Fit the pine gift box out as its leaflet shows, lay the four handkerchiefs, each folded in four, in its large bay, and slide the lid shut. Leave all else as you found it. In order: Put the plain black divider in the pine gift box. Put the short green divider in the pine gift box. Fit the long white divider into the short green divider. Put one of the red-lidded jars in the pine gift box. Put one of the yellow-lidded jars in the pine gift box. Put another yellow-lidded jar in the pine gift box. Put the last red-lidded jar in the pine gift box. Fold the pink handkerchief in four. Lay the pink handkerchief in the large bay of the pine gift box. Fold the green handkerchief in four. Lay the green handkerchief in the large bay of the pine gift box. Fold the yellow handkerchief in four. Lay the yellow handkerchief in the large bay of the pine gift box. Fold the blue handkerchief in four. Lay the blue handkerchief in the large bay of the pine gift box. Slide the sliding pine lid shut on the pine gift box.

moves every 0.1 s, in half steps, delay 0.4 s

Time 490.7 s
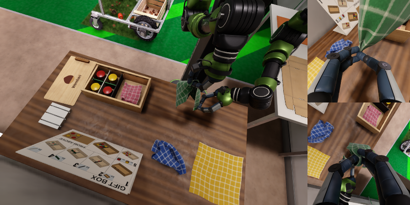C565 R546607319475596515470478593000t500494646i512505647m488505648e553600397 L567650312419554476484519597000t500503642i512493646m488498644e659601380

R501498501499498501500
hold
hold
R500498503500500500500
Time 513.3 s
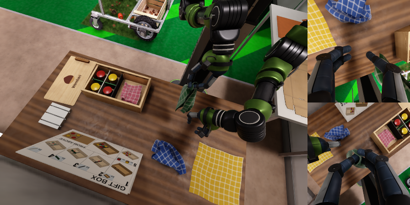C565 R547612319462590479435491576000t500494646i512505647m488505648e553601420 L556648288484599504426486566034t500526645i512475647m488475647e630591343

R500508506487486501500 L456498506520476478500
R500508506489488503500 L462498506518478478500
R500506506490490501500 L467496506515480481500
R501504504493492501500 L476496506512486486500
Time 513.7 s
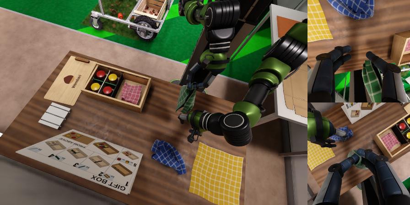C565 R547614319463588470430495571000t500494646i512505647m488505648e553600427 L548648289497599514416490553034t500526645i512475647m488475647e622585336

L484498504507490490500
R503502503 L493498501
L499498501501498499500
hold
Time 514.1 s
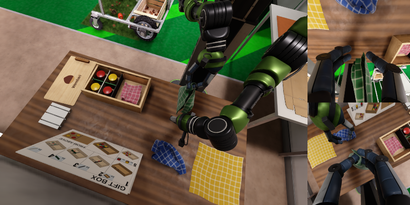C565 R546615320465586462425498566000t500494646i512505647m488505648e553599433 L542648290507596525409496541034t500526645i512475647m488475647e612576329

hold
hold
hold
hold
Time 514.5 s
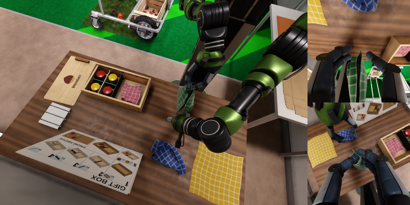C565 R546615320466585460423500564000t500494646i512505647m488505648e553599434 L539648290510595529407499537034t500526645i512475647m488475647e608571327

R503498500 L504498502
hold
hold
R504500502
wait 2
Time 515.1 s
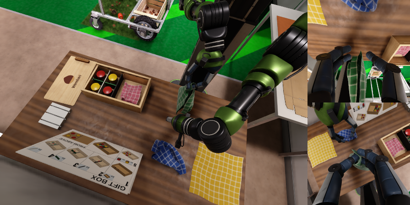C565 R546615320466585460424500564000t500494646i512505647m488505648e553599434 L539648290510595529407498537034t500526645i512475647m488475647e608571327

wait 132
Li500501500
L504502504501498501500t500498500i500502500m500502500
L504508507501498504500t500491497i500507498m500507498
L505518511503494509500t500496499i500503499m500503499
L505526514505492511500t500490497i500508498m500508498
L507536519507490516500t500503502i500498501m500498501
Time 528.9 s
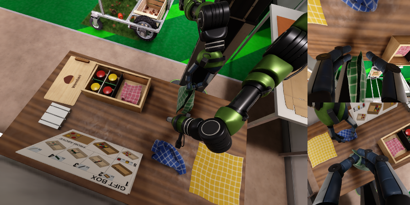C565 R546616320466585460424500564000t500495646i512505647m488505648e553599434 L540648290510595529407498537034t500526645i512475647m488475647e609571327

L508544523509488519500t500504502
L508550526509486521500
L508552528511486523500
L508548531511486523500
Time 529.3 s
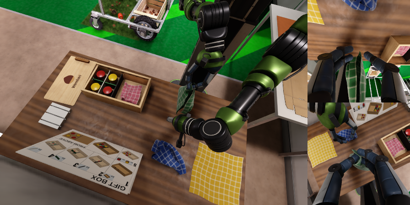C565 R546616320466585460424500564000t500495646i512505647m488505648e553599434 L540650291506595531406495535023t500520644i512480645m488480645e610573328

L509542533511488520500
L509534533512490519500
L509530533511492517500
L508524534510492516500
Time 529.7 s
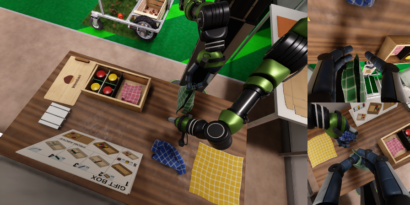C565 R547616320466585460424500564000t500495646i512505647m488505648e553599434 L540658295493593536405482527029t500523645i512478646m488478646e615578330

L510518537510494513500
L508510537510496510500
L509506536508498506500
L508502534508500503500
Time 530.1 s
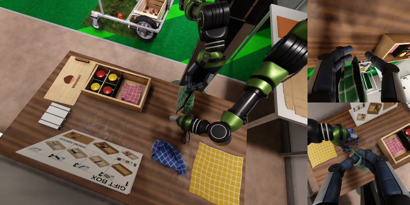C565 R547616320466585460424500564000t500495646i512505647m488505648e553599434 L541664300481589541407470520029t500524645i512477646m488478646e619581332

L508500534
L504496530506502500500
L504498527506502500500
L502498520
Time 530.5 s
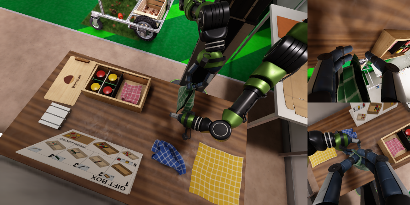C565 R547616320466585460424500564000t500495646i512505647m488505648e553599434 L542667306474585545408464515029t500524645i512477646m488478646e622585336

L504498516504500502500
hold
hold
hold
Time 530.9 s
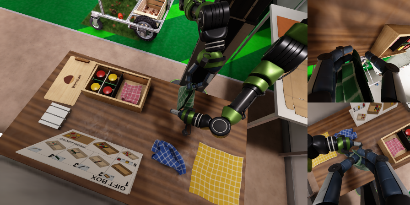C565 R547616320466585460424500564000t500495646i512505647m488505648e553599434 L543667311474584548408463515029t500524645i512477646m488478646e624587339

hold
hold
hold
hold
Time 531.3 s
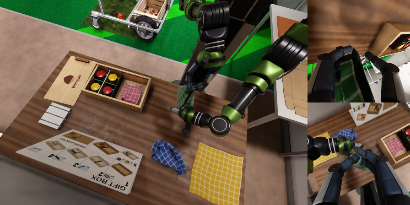C565 R547616320466585460424500564000t500495646i512505647m488505648e553599434 L543667313474583550409462514029t500524645i512477646m488478646e625588340

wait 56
L504498504
L505498509
L507498510
L507496510
L505496509
hold
hold
hold
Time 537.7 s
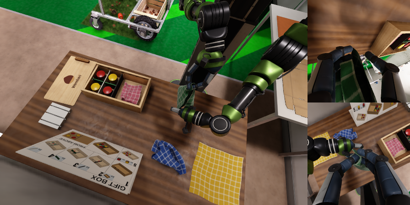C565 R547616320466585460424500564000t500495646i512505647m488505648e553599434 L544667313474583550408462514029t500524645i512477646m488478646e626589341

hold
Lt500495500i500504500m500504500
hold
Lt500495500i500504500m500504500
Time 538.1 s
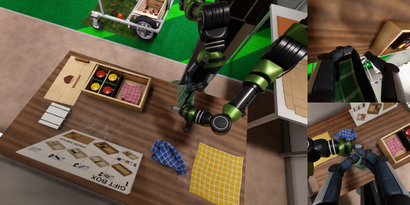C565 R547616320466585460424500564000t500495646i512505647m488505648e553599434 L544667314474583550409462514029t500524645i512477646m488478646e626590342

Lt500495500i500504500m500504500
Lt500495500i500504500m500504500
Lt500495500i500504500m500504500
Lt500495500i500504500m500504500
Lt500495500i500504500m500504500
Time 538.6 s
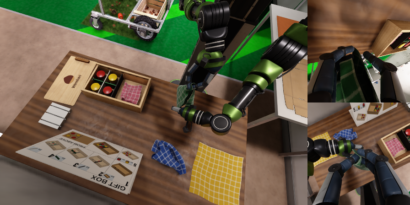C565 R547616320466585460424500564000t500495646i512505647m488505648e553599434 L544667314474583550409462514020t500519646i512481646m488481646e627590342

Lt500495500i500504500m500504500
Lt500495500i500504500m500504500
Lt500495500i500504500m500504500
Lt500495500i500505500m500505500
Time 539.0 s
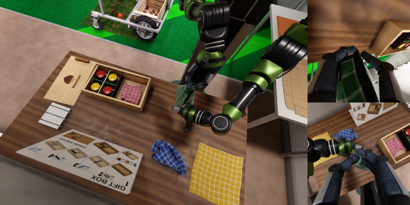C565 R547616320466585460424500564000t500495646i512505647m488505648e553599434 L544667314474583550409462514010t500513646i512486646m488486646e627590342

Lt500495500i500505500m500505500
Lt500495500i500505500m500505500
Li500506500m500506500
Lt500498499i500507499m500507499
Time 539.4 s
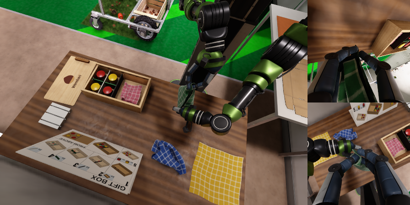C565 R547616320466585460424500564000t500495646i512505647m488505648e553599434 L544667314474583550409462514000t500507646i512490646m488490646e626590342

Li500508499m500508499
Lt500491496i500506497m500506497
Lt500483492i500511494m500511494
Lt500476487i500516491m500516491
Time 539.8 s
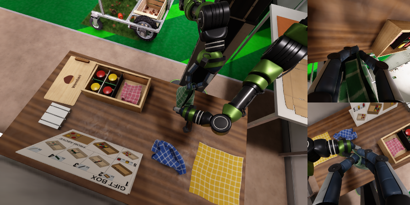C565 R547616320466585460424500564000t500495646i512505647m488505648e553599434 L544667314474583550409462514000t500506647i512492648m488492648e626590342

Lt500476487i500517491m500517491
hold
hold
hold
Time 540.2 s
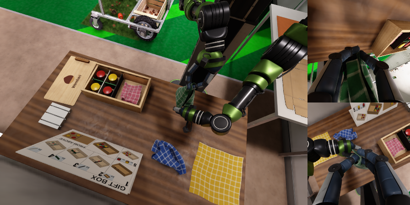C565 R547616320466585460424500564000t500495646i512505647m488505648e553599434 L544667314474583550409462514000t500505647i512494647m488494648e626590342

Lt500479488
hold
L501498499499500499500
R501498504497498500500 L502496496496498498500
R501498507497496500500 L502492487492496497500
R503500511496494501500 L503488480486494497500
R502500514496494501500 L502484470480490494500
R502502517494492503500 L502480462476488492500
R502502517494490503500 L502478456472486491500
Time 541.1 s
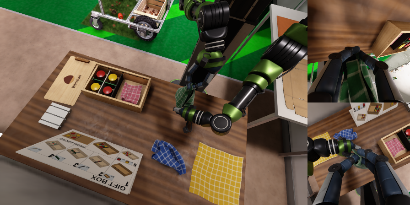C565 R547616320466585459423500564000t500495646i512505647m488505648e553599434 L544667314474583549408463514000t500504646i512495647m488495647e627590342

R501502518494490503500 L501476452470486492500
R501504518493490501500 L503476453469486491500
R501504518493490501500 L503474453469486491500
R501506516493488501500 L504470458469486491500
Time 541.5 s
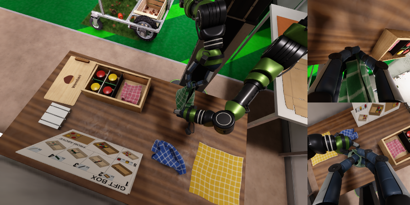C565 R547616322467583456421501561000t500495646i512505647m488505648e554598438 L544664308475589538406468513000t500504646i512495647m488495647e629592345

R500506514491488503500 L507468461469486491500
R501506513491488503500 L508464462469486491500
R500506511493488501500 L509462463470486492500
R500508511493486501500 L511462465470484492500
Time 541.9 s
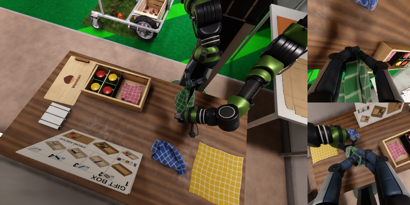C565 R547617324469581451417502556000t500495646i512505647m488505648e555597444 L544661299477595520404475510000t500504646i512495647m488495647e631593348

R498508510493486501500 L509460466470484492500
R497510508493486504500 L509460466469484491500
R497510508493488504500 L509460466469486491500
R498510507491488503500 L511458468469486491500
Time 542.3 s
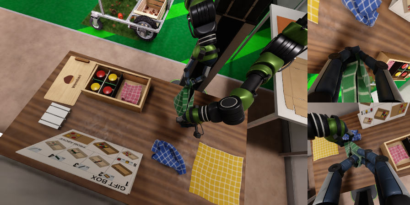C565 R547618326472579445413504550000t500495646i512505647m488505648e557595448 L546655293481598502402481506000t500503646i512495647m488495647e633595352

R497510506493488501500 L512456469469486491500
R497510503493486501500 L512454472469486491500
R497512503493486501500 L513452473469488491500
R497514500493486501500 L513450476469490488500
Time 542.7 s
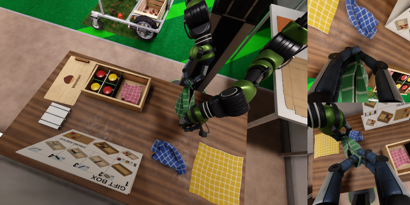C565 R546619327475576440410504543000t500495646i512505647m488505648e560593451 L547649286487598483401487500000t500503646i512495647m488495647e634596355

R497514500493486501500 L513448479469490488500
R496516498494486503500 L515446481469490488500
R496514496494486503500 L515446481468490489500
R496514496494486503500 L513450482471490489500
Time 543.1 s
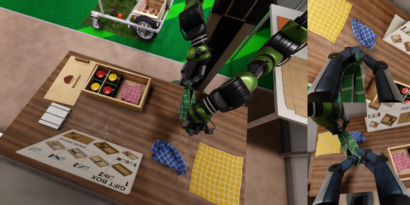C565 R545621327479573435407505536000t500495646i512505647m488505648e564593452 L549641281494594466401492495000t500503646i512495647m488494647e635597357

R497512497493488501500 L512454483472490491500
R499510499494490500500 L512464486478492491500
R500508500496492501500 L509472489483494494500
L507482493
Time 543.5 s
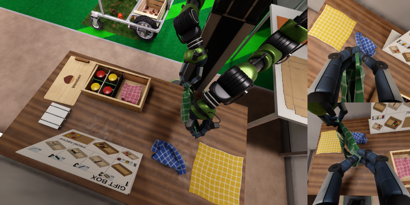C565 R545624326484570431404505528000t500495646i512505647m488505648e566593451 L551632277502587450401497490000t500503646i512495647m488494647e635597359

R500502503
hold
R501500504 L503500497499500499500
L501500499
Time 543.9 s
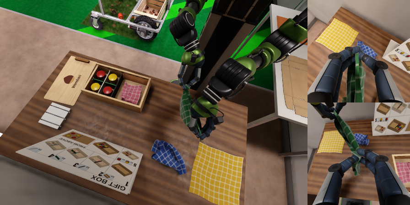C565 R544626325488568428403506522000t500495646i512505647m488505648e568593449 L553627274508580440401500486000t500503646i512495647m488494647e635597360

hold
hold
hold
hold
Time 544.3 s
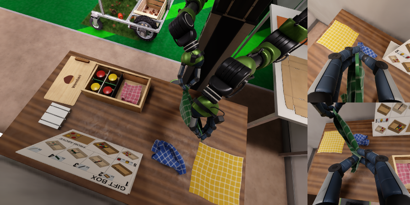C565 R544626325488568427402505521000t500495646i512505647m488505648e568594448 L553626274509579439401500486000t500503646i512495647m488494647e635597360

hold
hold
hold
hold
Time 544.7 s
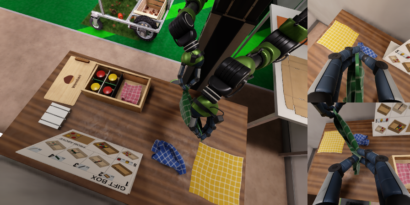C565 R544626325488568427402505521000t500495646i512505647m488505648e568593448 L553626274509579439401501486000t500503646i512495647m488494647e634597360

hold
hold
hold
hold
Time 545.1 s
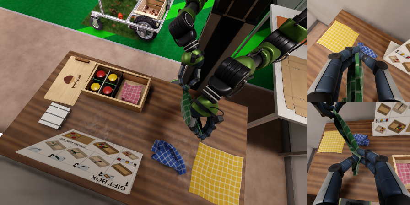C565 R544626325488568427402505521000t500495646i512505647m488505648e568593448 L553626274509579439401501486000t500503646i512495647m488494647e634597360

hold
hold
hold
hold
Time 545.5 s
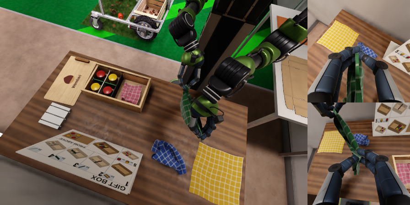C565 R544626325488568427402505521000t500495646i512505647m488505648e568593448 L553626274509579439401501486000t500503646i512495647m488494647e634597360

hold
hold
hold
hold
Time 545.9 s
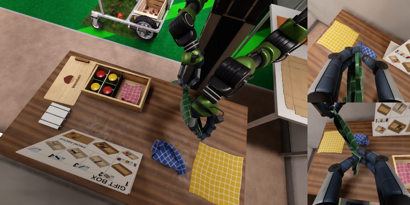C565 R544626325488568427402505521000t500495646i512505647m488505648e568593448 L553626274509579439401501486000t500503646i512495647m488494647e634597360

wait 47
R503502506 L503496500499500501500
R503504506 L503492503497500500500
R504510504503500500500 L501486510493502501500
R506514506 L500478517490502501500
R507520502501500501500 L498470521486504500500
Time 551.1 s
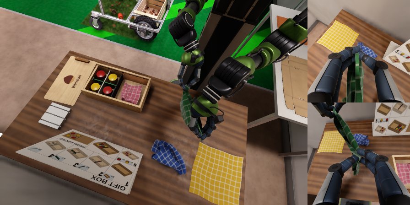C565 R544626325488568427402505521000t500495646i512505647m488505648e568593448 L553626274509579439401501486000t500503646i512495647m488494647e634597360

R508526500500500503500 L497462525484504498500
R510530496496498504500 L497456525482506498500
R512532492496498504500 L498454527482506498500
R512530486493496504500 L498454527479506498500
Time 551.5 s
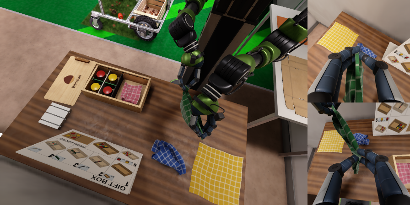C565 R544627325488568428402505521000t500495646i512505647m488506648e568593449 L553624275509577436401500486000t500503646i512495647m488494647e635598361

R512530480493496504500 L498454527479506498500
R511530473493496504500 L498454527482506498500
R512530469494494503500 L499456528482506498500
R511526468 L499460525484506498500
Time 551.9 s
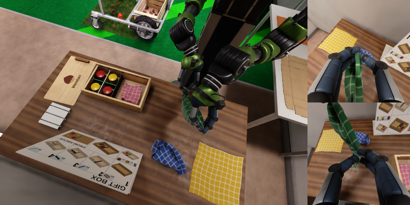C565 R545632325487567427402504521000t500495646i512505647m488506648e567593449 L552617279507570429401500489000t500503646i512495647m488494647e637598364

R511522471496496501500 L500466520486506500500
R509516478 L500474514
R506512486497498500500 L501484510494504500500
L501490507
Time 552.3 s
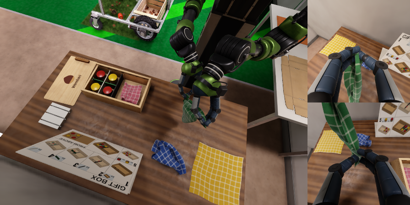C565 R547637320488564424402503518000t500495646i512505647m488506648e564595447 L551610283505562422400500493000t500503646i512495646m488494647e639599367

hold
hold
hold
hold
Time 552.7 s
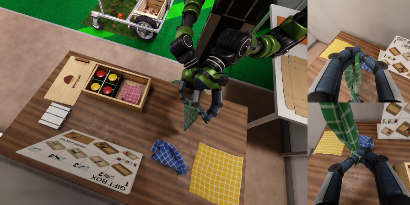C565 R548640315489562422401502516000t500495646i512505647m488506648e562596444 L551605286503557418400500496000t500503646i512495646m488494647e641600368

hold
Rt500520489m500482491
Rt500511493i500492495m500490494
Rt500494498i500507499m500506498
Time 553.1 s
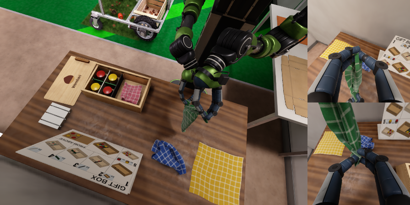C565 R548641315489562422401503516000t500495646i512505647m488506648e562596443 L551605286503556417400500496000t500503646i512495646m488494647e641600369

Rt500482500i500518500m500517499
Rt500479500i500520500m500519499
Rm500515500
Rt500493500i500507500m500507500
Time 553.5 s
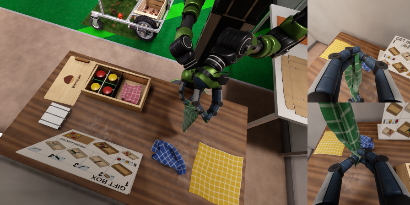C565 R548641315489562422401503516000t500495646i512505647m488506648e562596443 L551605286503556417400500496000t500503646i512495646m488494647e641600369

Rt500499500i500502500m500502500
hold
L503498503
hold
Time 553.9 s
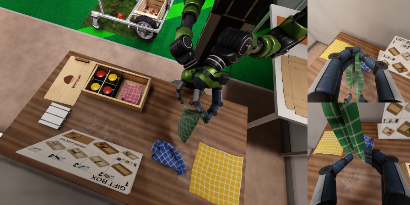C565 R548641315489562422401503516029t500476645i512522646m488522646e562596443 L551604286503556417400500496000t500503646i512495646m488494647e641600369

hold
hold
hold
hold
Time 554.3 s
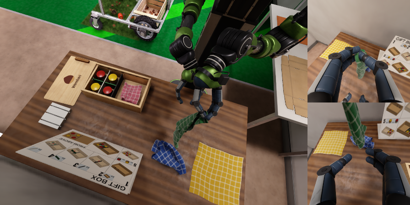C565 R548641315489562422401503516032t500475645i512524646m488524646e562596443 L551605286503556417400500496000t500503646i512495646m488494647e641600369

hold
hold
hold
hold
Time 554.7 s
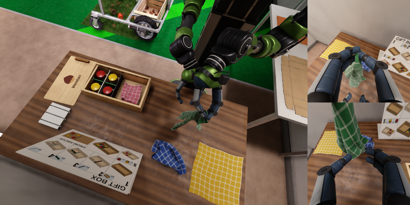C565 R548641315489562422401503516032t500475645i512524646m488524646e562596443 L551605286503556417400500496000t500503646i512495646m488494647e641600369

hold
hold
hold
hold
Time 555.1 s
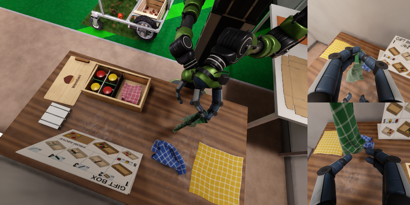C565 R548641315489562422401503516032t500475645i512524646m488524646e562596443 L551605286503556417400500496000t500503646i512495646m488494647e641600369

hold
hold
hold
hold
